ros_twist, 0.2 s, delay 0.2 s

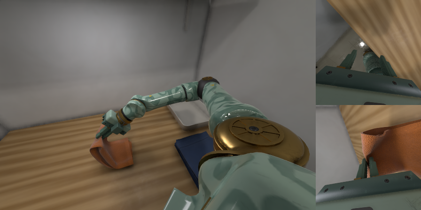R 531 -188 926, 49 66 -58, -34 -46 -82, 9. L 439 243 939, 9 -1 -100, -2 -100 1, 67. Base. Head -54 36. Camera 147 -71 1317, 47 -66 -58, -81 -58 0

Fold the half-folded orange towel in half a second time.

right_twist: {linear: {x: 0.031, y: 0.038, z: -0.053}, angular: {x: -0.37, y: 0.29, z: 0.02}}
right_gripper: {position: 0.006}
left_twist: {linear: {x: 0.000, y: 0.000, z: 0.000}, angular: {x: 0.00, y: 0.00, z: 0.00}}
left_gripper: {position: 0.067}
cmd_vel: {linear: {x: 0.000, y: 0.000}, angular: {z: 0.00}}
head: {pan: 0.00, tilt: 0.00}
